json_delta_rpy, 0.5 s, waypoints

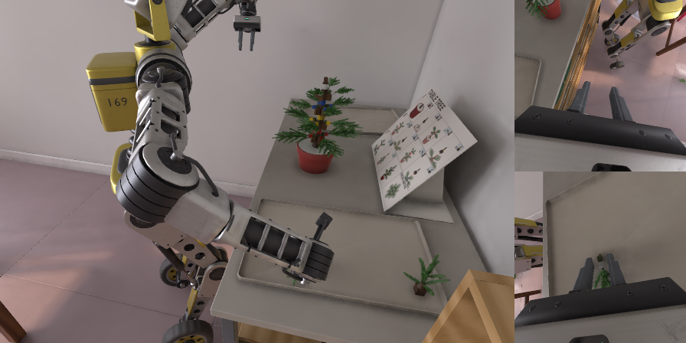R 292 -434 811, 20 63 -75, 86 -48 -17, 25. L 397 431 1109, -20 -46 -87, -92 40 1, 36. Base. Camera 58 -858 1376, 24 79 -56, 96 -29 1

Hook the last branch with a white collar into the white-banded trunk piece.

{"right": {"position": {"x": 0.5, "y": 1.5, "z": -2.0}, "rotation": {"roll": -0.1, "pitch": -0.1, "yaw": 0.0}, "grip": 0.00}, "left": {"position": {"x": -0.2, "y": -0.1, "z": 0.1}}}
